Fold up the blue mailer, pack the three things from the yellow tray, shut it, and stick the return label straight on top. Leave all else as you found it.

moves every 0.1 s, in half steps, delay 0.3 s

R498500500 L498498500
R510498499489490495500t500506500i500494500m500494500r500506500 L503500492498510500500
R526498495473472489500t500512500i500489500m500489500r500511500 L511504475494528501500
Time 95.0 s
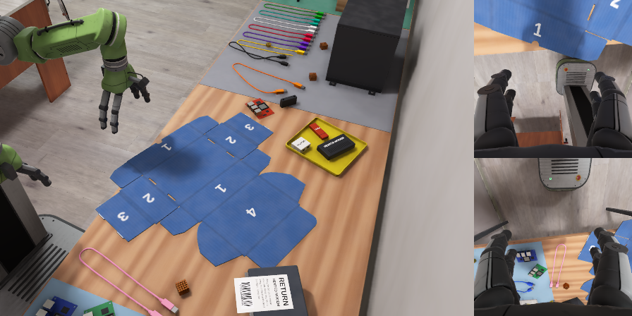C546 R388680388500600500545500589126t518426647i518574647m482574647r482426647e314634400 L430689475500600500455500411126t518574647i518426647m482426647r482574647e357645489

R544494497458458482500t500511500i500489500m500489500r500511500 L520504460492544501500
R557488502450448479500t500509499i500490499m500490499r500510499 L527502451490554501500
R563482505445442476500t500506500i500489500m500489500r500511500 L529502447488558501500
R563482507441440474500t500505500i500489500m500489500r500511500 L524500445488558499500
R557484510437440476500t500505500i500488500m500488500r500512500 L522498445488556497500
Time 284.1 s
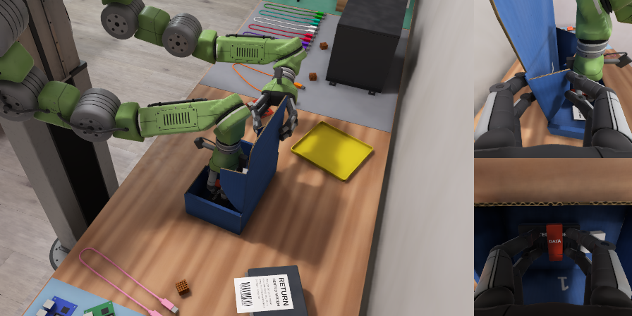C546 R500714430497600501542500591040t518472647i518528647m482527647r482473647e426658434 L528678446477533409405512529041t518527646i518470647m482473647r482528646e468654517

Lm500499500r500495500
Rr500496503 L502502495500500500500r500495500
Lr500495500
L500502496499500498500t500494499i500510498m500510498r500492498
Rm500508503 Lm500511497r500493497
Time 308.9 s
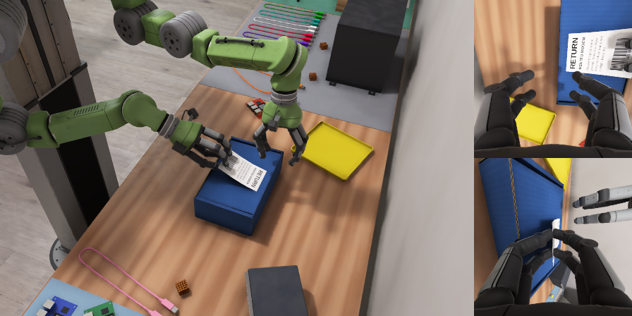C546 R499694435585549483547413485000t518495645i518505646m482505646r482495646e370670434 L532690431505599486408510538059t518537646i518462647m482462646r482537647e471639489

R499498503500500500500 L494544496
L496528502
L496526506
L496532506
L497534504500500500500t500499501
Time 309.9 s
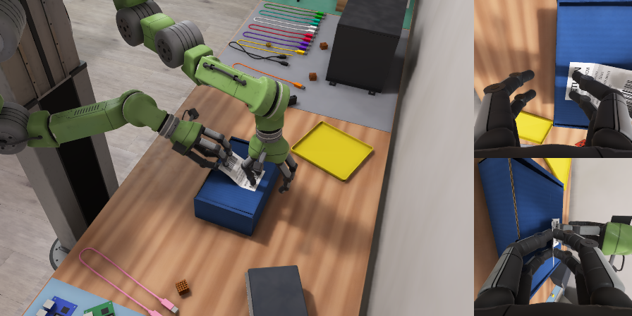C546 R500694436585550482547413484000t518496645i518505646m482505646r482495646e371670434 L528699423509600497408509538059t518537646i518462647m482462646r482536645e470639481

Lr500503502
Lr500504502
hold
R502502499 Lt500502502r500505502
Rt500523485i500462471m500463471r500539468
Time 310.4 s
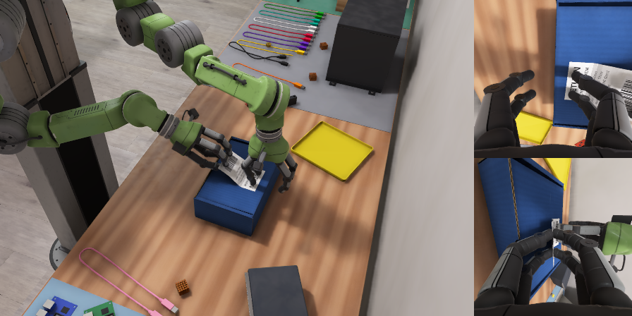C546 R500694435585550482547413484000t518495645i518505646m482505646r482495646e371670434 L528699423509600497408509538058t518536646i518462647m482462646r482535646e470639481

Rt500522485i500463471m500463470 Lr500506502
Rm500464470r500538468 Lt500502501
Rt500516489i500472480m500472479r500530478
Rt500503497i500492496m500492495r500509495 Lr500507502
Rt500496500i500504501m500504501r500496501 Lt500502501
R502500499t500495500i500506501m500506501r500495501
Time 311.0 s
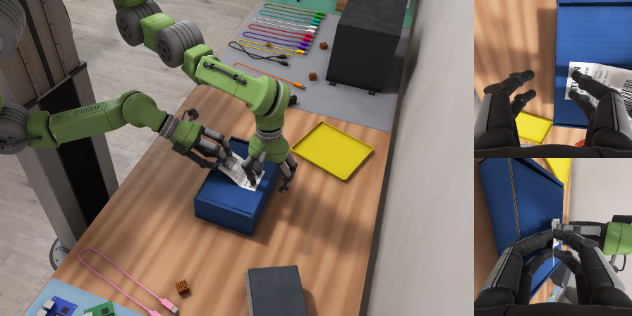C546 R500694435585549482547413484000t518495644i518505645m482505645r482495646e371670434 L528699423509600497408509538058t518537647i518462647m482462646r482536646e470639481

Rt500495500i500506501m500506501r500494501 Lr500507502
Lr500508502
Rt500495500i500506500m500507500r500492500
Rt500489501i500510500m500510500r500487500
Rt500487502r500487500 Lt500503500r500509502
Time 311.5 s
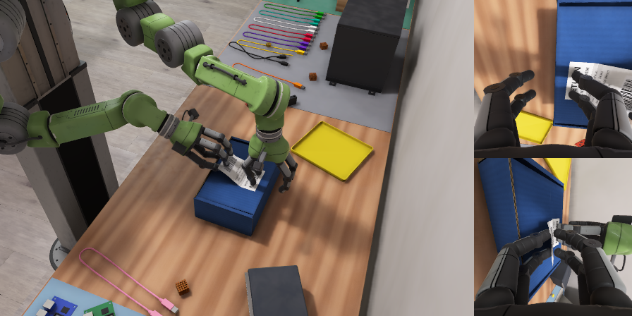C546 R500694435585550482547413484004t518490644i518510646m482510646r482491646e371670434 L528699423509600497408509538059t518537647i518462647m482462646r482536647e470639481

Rt501489503r500490500
Ri500499500m500501500r500498500
Rt500506499i500488497m500489497r500515496 Lr500509502
Rt500519493i500474489m500475489r500530488
Rt500527487i500465480m500464480r500540479 Lr500509502
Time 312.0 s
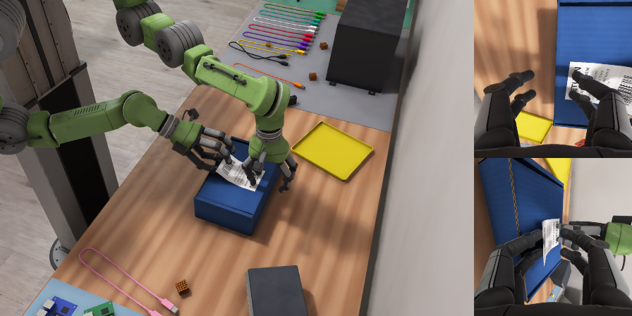C546 R500694435585550482547413484027t518477646i518520646m482520646r482475647e371670434 L528699423509600497408509538059t518537647i518462647m482462646r482536646e470639481

R500500500t500515493i500481489m500480490r500522489
R485496505t500502500i500497500m500497501r500507498 Lt500501501r500509502
R471496510t500497502i500502502m500504503r500501501
R465496511t500496502i500504503m500505503r500499501 Li500502500m500501500r500503502
R464500509t500495502i500507503m500507503r500497501 Lt500494499i500508499m500508499r500489500
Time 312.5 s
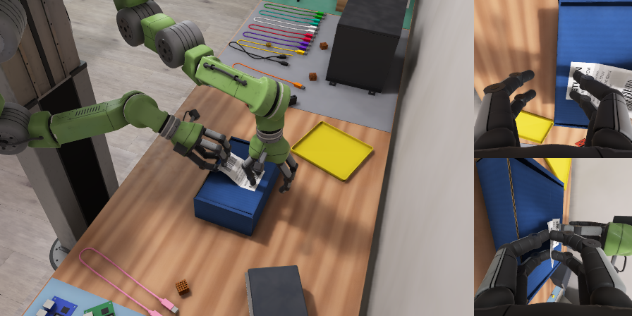C546 R500694435585550482547413484000t519490642i518502639m482502639r482491642e371670434 L528699423509600497408509538061t518539646i518462647m482462646r482538646e470639481

R465500511t500496501i500509503m500508503r500497500 Lt500483498i500519496m500518497r500474497
R459500507500500500500t500502500i500503502m500502502r500503499 Lt500472494i500531490m500531491r500458491
R444494486498504496500i500501502m500501501r500505498 Lt500471493i500531489m500531489r500454488
R437488462496508493500t500501500i500500502m500500501r500502500 Lt500511503i500482504m500483503r500511503
R434486448495510489500i500501501m500502501r500499500 Lt500526507
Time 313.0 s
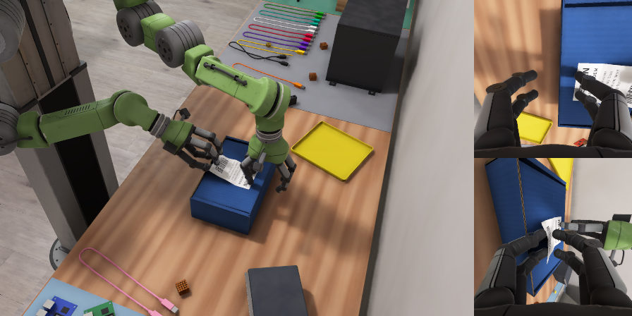C546 R493695437585549482547413484010t518482646i518508643m482510644r482484647e365669432 L527699423507600498408508538052t518539646i518471646m482470645r482545645e471639481

R441484449495510489500i500502501 Lt500534509
R463490467r500498500 Lt500529505r500522504
R488496488498504496500 Lt500527503r500520503
Rt500499500i500501500m500501500 Lt500525502r500518502
Ri500501500 Lt500520501r500514501
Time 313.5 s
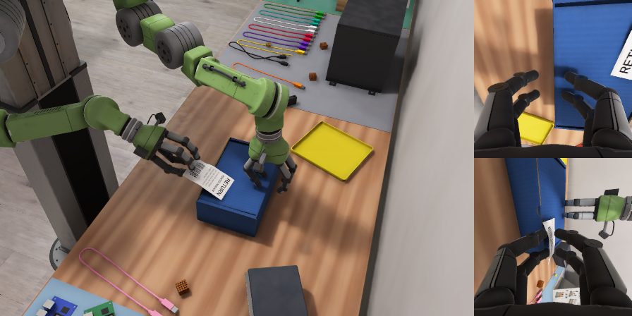C546 R477691428587543476540410484011t518484646i518510646m482512646r482487646e347663429 L529700423510599496408511538045t518527644i518466647m482467646r482525644e470640482

Rt500501500i500499499m500499500r500501500 L495530509t500509501i500502500m500501500r500504501
R503496501t500504499i500494497m500494498r500506498e501506502 L494506510t500497500i500507499m500507500r500493500
R500490500t500505499r500507498e501508502 L494478510t500491499i500513498m500512499r500486499
R498486501t500504499i500494498m500494498e501506502 L497452504500496496500i500510498
R503484505t500503499e508508503 L498440501498492496500t500499500i500493501m500494501r500504501
